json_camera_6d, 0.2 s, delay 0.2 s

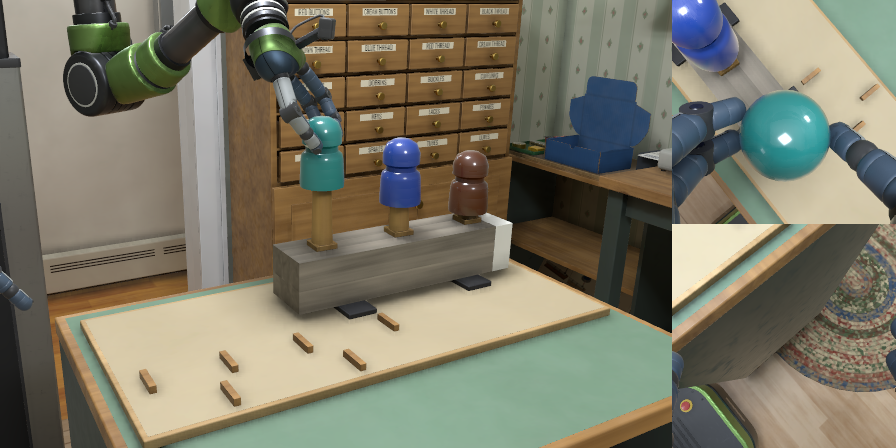R -376 105 775, 55 82 13, -13 24 -96, 126, tips 0 -75 146, 12 74 147, -12 74 147. L -20 -114 940, 48 86 17, -24 31 -92, 51, tips 0 35 145, 12 -32 146, -12 -33 147. Base. Camera 433, 2 -95 -32
{"right": {"position": [-0.376, 0.105, 0.775], "rotation": [0.824, -0.513, -0.240, -0.130, 0.241, -0.962], "gripper": 0.126, "thumb": [0.000, -0.075, 0.146], "index": [0.012, 0.074, 0.147], "middle": [-0.012, 0.074, 0.147]}, "left": {"position": [-0.020, -0.114, 0.940], "rotation": [0.845, -0.397, -0.359, -0.243, 0.313, -0.918], "gripper": 0.051, "thumb": [0.000, 0.035, 0.145], "index": [0.012, -0.032, 0.146], "middle": [-0.012, -0.033, 0.147]}, "base": [0.000, 0.000, 0.000]}

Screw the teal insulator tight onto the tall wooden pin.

{"right": {"position": [-0.377, 0.106, 0.775], "rotation": [0.824, -0.513, -0.241, -0.130, 0.242, -0.961], "gripper": 0.126, "thumb": [0.000, -0.075, 0.146], "index": [0.012, 0.074, 0.147], "middle": [-0.012, 0.074, 0.147]}, "left": {"position": [-0.018, -0.115, 0.934], "rotation": [0.642, -0.665, 0.383, 0.669, 0.242, -0.702], "gripper": 0.030, "thumb": [0.000, 0.023, 0.143], "index": [0.012, -0.023, 0.145], "middle": [-0.012, -0.024, 0.146]}, "base": [0.000, 0.000, 0.000]}
